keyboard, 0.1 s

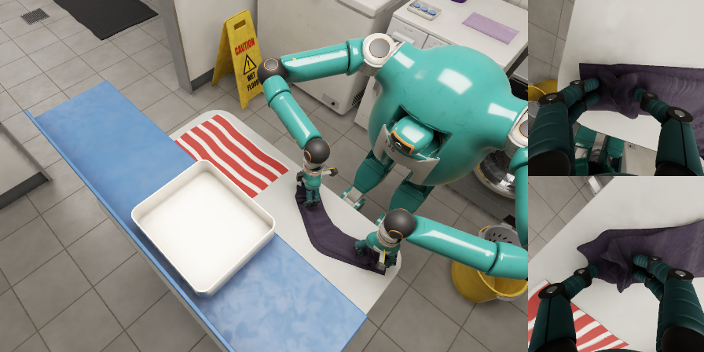R 168 967 567, 1 100 -1, 21 -1 -98, 48, tips 0 -33 145, 12 31 146, -12 31 147. L 349 966 349, 0 100 0, -94 0 34, 48, tips 0 33 146, 12 -32 147, -12 -32 147. Base. Camera 1809, 2 83 55, 100 -2 0

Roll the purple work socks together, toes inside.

R> w1 x1 thumb 0 1 0 L> d1 x2 middle 0 1 0
